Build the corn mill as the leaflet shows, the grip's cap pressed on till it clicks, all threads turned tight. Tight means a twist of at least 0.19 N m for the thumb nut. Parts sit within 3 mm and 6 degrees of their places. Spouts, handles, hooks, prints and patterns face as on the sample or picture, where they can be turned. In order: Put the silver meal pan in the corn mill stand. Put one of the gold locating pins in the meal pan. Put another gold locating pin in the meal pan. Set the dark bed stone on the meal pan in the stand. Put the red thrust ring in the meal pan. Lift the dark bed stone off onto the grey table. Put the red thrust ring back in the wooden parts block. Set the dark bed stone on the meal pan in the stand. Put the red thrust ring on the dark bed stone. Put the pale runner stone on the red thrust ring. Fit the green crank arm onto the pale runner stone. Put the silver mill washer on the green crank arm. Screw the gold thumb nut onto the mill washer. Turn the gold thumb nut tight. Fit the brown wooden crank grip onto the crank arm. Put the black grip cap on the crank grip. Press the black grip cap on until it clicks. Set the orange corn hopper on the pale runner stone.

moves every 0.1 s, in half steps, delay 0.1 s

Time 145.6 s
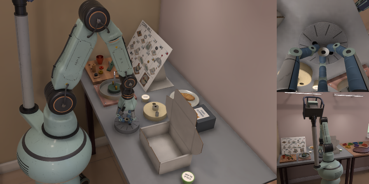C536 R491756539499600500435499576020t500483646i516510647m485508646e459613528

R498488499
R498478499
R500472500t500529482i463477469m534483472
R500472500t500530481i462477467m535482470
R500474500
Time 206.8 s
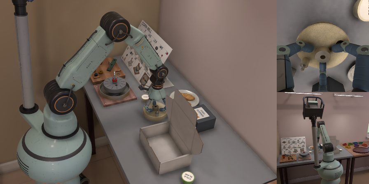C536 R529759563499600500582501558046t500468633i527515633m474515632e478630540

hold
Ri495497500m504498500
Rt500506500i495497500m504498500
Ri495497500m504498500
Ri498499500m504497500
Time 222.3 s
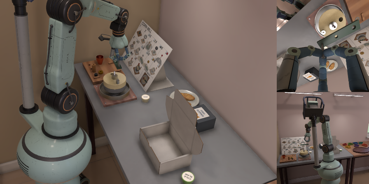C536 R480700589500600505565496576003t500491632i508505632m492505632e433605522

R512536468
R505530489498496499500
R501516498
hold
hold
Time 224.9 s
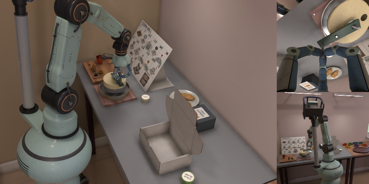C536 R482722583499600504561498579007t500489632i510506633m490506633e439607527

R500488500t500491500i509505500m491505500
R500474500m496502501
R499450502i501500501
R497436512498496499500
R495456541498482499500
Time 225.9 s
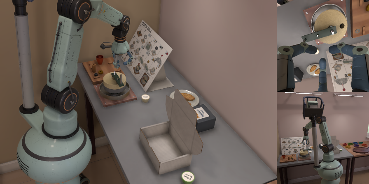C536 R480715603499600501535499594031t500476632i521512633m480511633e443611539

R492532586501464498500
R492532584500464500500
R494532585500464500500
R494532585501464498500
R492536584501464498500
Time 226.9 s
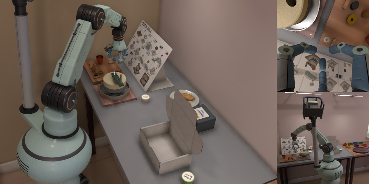C536 R477738645500600499474501597031t500476632i521512633m480511633e450635573

R501560507
R502536501
R498516499
hold
R500500500
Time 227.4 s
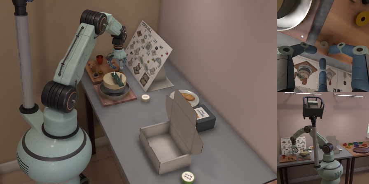C536 R476752648500600499470501595031t500476632i521512633m480511633e452643579

hold
hold
hold
R499512502
R497524501
R497534501
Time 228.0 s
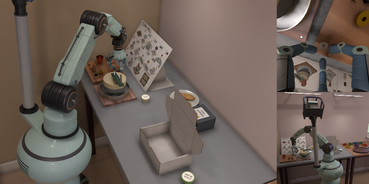C536 R476753648500600499470500595031t500476632i521512633m480511633e452643579

R499538502501500498500
R499532502
R500522500
R501512498
hold
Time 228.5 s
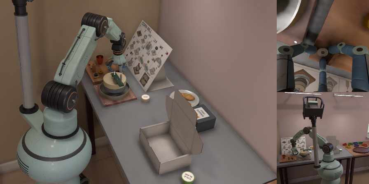C536 R476761648500600500470500595031t500476632i521512633m480511633e453647582

R500502500
hold
Rt500505500i495498500m505498500
hold
Rt500505500i496498500m505498500
Rt500503500i496497500m504497500
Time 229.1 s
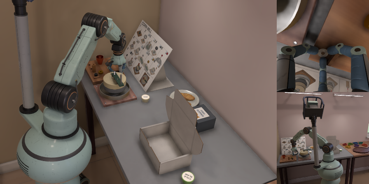C536 R476761648500600500470500595023t500481632i517510632m484510633e453648582

Rt500503500i496497500m504497500
Rt500499499i499499499m501499499
Rt500501498i496498497m504498497
Rt500502498m505498496
Rm504498497
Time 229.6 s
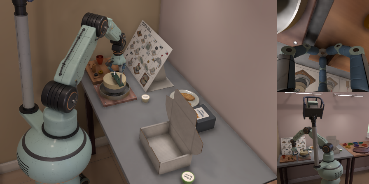C536 R476761648500600500470500595020t500481632i515508632m485508632e453648582

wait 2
R500496500
R500492500
R500488500
R500488500
R500490500
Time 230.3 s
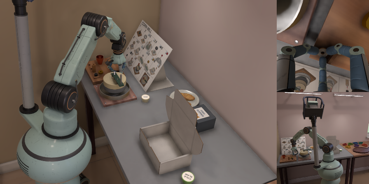C536 R476759648500600500470500595020t500481632i515508632m485508632e452646581

R500490500
hold
hold
hold
hold
R500486500
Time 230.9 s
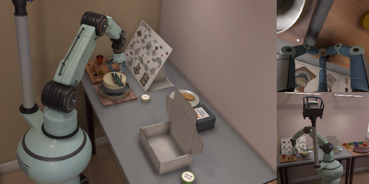C536 R476758648500600500470500595020t500481632i515508632m485508632e452646581

R500468500
R500442500
R499420497
R499404487500508500500
R497406471497520501500
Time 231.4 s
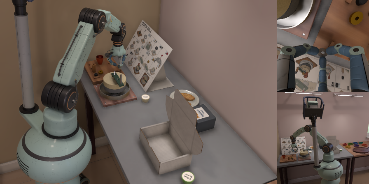C536 R476743648501600500470500596020t500481632i515508632m485508632e451640577

R497428455497528501500
R497452446499534502500
R496470444499538502500
R494476443500540500500
R494480443500538500500
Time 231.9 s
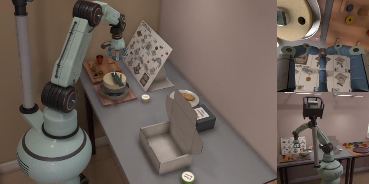C536 R475728635500600499501501600020t500481632i515508632m485508632e448626564

R496480444497536501500
R496480444497538501500
R496480444499538502500
R496478444499538502500
R496478444498538499500
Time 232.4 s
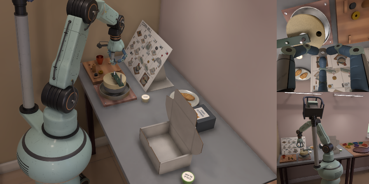C536 R474722619499600499536501593020t500481632i515508632m485508632e445617551

R497482446498536499500
R496484453499532502500
R497486466499522502500
R499492478498514499500
hold
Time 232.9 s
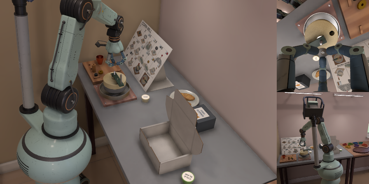C536 R473718607499600499560501580020t500481632i515508632m485508632e441611540

hold
hold
R500498500
R500500500
R500512500
R500524500
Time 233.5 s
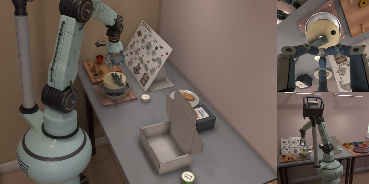C536 R473718606499600499562501579020t500481632i515508632m485508632e441610539

R500536500
R500542500
R500536500
R500528500
R498524499t500502499i496498497m504498498
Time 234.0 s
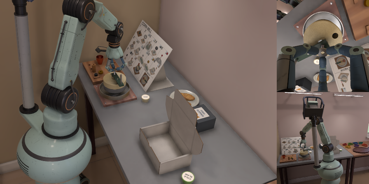C536 R473727606499600498562502579020t500481632i515508632m485508632e443613544

R498524499
R500522500
R502516501
R500510500
hold
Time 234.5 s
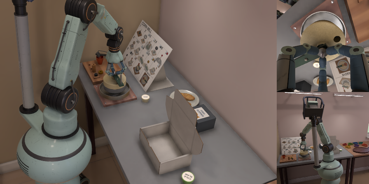C536 R473733606499600498562502579020t500481632i515508632m485508632e445614546

hold
R500500500
Ri497499498m503498498
Rt500501500i499499500m501499500
Rt500499500i501501500m499501500
Rt500496500i503502500m497502500
Rt500494500i505503500m495503500
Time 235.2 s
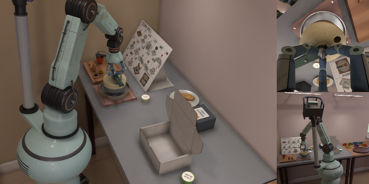C536 R473733606499600499562502579020t500481632i516508632m485508632e445614547

Rt500492500i508505500m492505500
Rm493504500
hold
hold
hold
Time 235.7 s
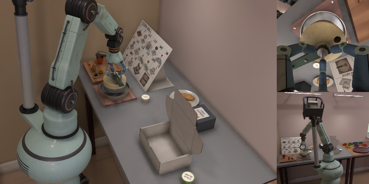C536 R473733606499600499562502579040t500472632i524514632m476514632e445614547

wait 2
R500498500
R500488500
R500474500
R499454502
R497442507500494500500
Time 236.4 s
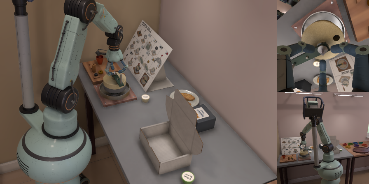C536 R473729606499600499562501579040t500472632i524514632m476514632e444613545

R482458532500474500500
R469490556500452500500
R460516572500440500500
R460532574500438500500
R460538572500438500500
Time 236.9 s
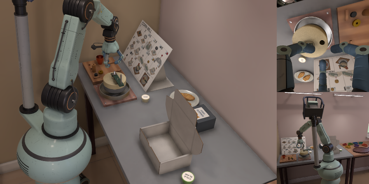C536 R465726621500600498523502597040t500472632i524514632m476514632e442616552

R460540572502438501500
R460540572502438501500
R460540572502438501500
R459544571502438501500
R463548567502442501500
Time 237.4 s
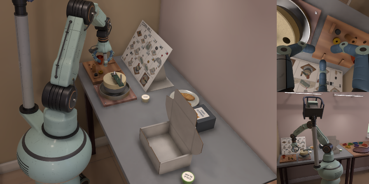C536 R455735639500600499470501595040t500472632i524514632m476514632e441625566

R472558551500456500500
R481564533503472499500
R491550516503486499500
R498532506
R500514500
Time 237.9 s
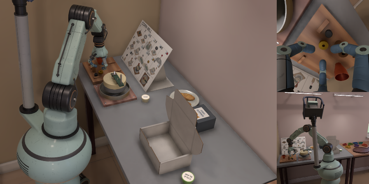C536 R449750649500600499442501582040t500472632i524514632m476514632e439637578

R500504500
hold
hold
R500512500
R499526502499500502500
R499536502
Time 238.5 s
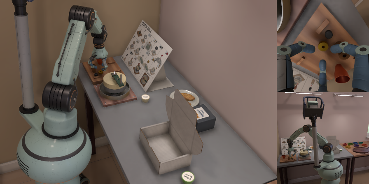C536 R449752649501600499443501582040t500472632i524514632m476514632e439638580

R502538501502500501500
R500532500
R498522499
R500510500
hold
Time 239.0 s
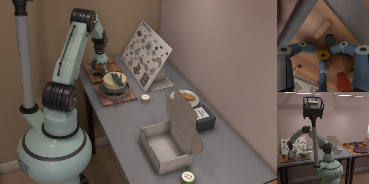C536 R449761649500600500443500582040t500472632i524514632m476514632e440642583

R500500500
hold
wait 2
Rt500506500i496498500m504498500
hold
Rm504498500
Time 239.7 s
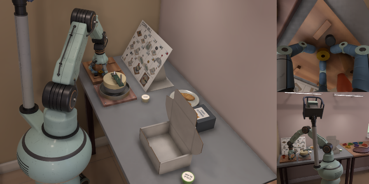C536 R449761649500600500443500582036t500475632i523513632m477513632e440643583

Rt500503500i496498500m504498500
Rm504498500
Rt500502500i496498500m504497500
Rt500503500i496498500m500499500
Rt500500499i498499499m502499498
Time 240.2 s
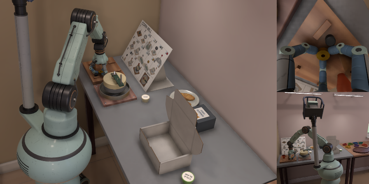C536 R449761649500600500443500582026t500479632i518511632m482510633e440643583

Rt500503497i495497496m507497495
Rt500504497i494496495m509496495
Rm507496496
Ri494497497m506497497
hold
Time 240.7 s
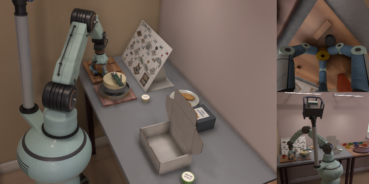C536 R449761649500600500443500582024t500479631i518510631m483509631e440643583

hold
R500486500
R500470500
R501444498
R502422494500494500500
R511412479500474500500t500505498i493496496m507496497
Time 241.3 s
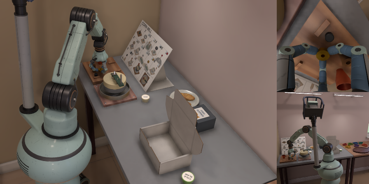C536 R449752649500600500442500582024t500479632i518510632m483509632e439637578

R521418461498454499500t500505497i492496495m508496496
R528436451498442499500t500506497i490495494m509495495
R530456445498436499500
R531466444498434499500
R533470444498434499500
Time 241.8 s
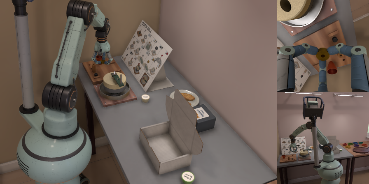C536 R455735639500600500414500550024t500480631i517510631m483509632e440626567

R533470444498434499500
R531468444498432499500
R530468445498432499500
R531470444498432499500
R531470444498434499500
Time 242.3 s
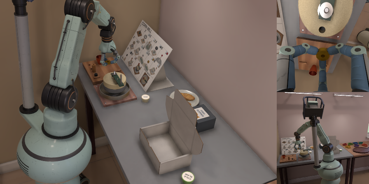C536 R463727623500600500401500489024t500480631i517510631m483509632e442617553

R530470445500434500500
R529470447500436500500
R527474453499444497500
R519482467499460497500
R511490481498476499500
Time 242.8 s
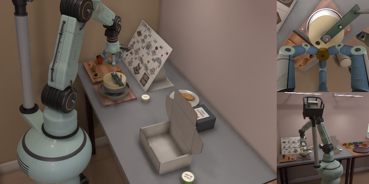C536 R471719609501600500424501435024t500480631i517510631m483509632e441611540

R506494492498488499500
hold
R500500500
hold
hold
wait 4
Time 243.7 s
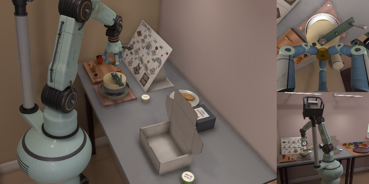C536 R473717606501600500432500427024t500480631i517510631m483509632e440610538

R500510500
R499522502501500503500
R497532501
R497538501
R497536501
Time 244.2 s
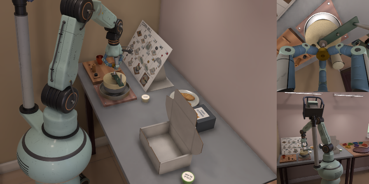C536 R472723606500600500432500427024t500480631i517510631m483509632e441611540

R498528499502500501500
R498522499i491494495m510497495
R500518500
R500516500
R500516500
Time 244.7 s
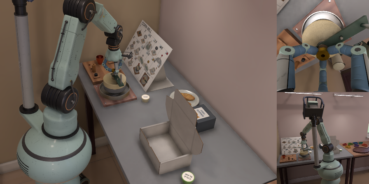C536 R472730606499600501432500427024t500480632i518509632m484510632e443613544

R500510500
Ri490495494m508495495
hold
hold
R500502500500524500500
R500502500500554500500
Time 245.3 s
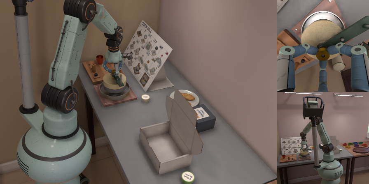C536 R472731606500600501427500432023t500480631i518509631m484509632e444613545

R500502500501582503500
R500502500501604503500
R500502500501616503500
R500502500501620503500
R498502499501620503500
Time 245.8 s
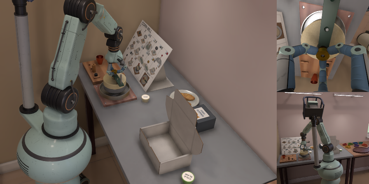C536 R472731606500600502400499509023t500480631i518509631m484509632e444613545

R498502499501618503500
R498502499501618503500
R498502499501620503500
R498502499501618503500t500506497i490496495m508496495
R498502499501616503500
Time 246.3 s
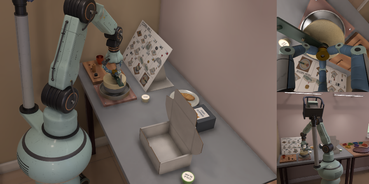C536 R473731606501600502474498597023t500480631i517509631m484509632e444613544

R497502501501618503500
R497502501501620503500
R497502501499618502500
R497502501499618502500
R497502501502618501500
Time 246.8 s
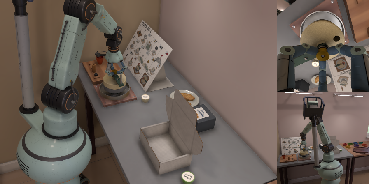C536 R473731606501600501567499574023t500480631i517510631m483509632e444613545

R497502501502620501500
R498502504501618503500
R498502504501618503500
R499502502500620500500
R499502502500620500500
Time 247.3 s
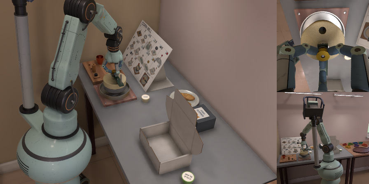C536 R473731606501600500596499472023t500480631i517510631m483509632e444613545

R498502504502618501500
R501502503501620503500
R501502503499618502500
R501502503500614500500
R501502503500594500500
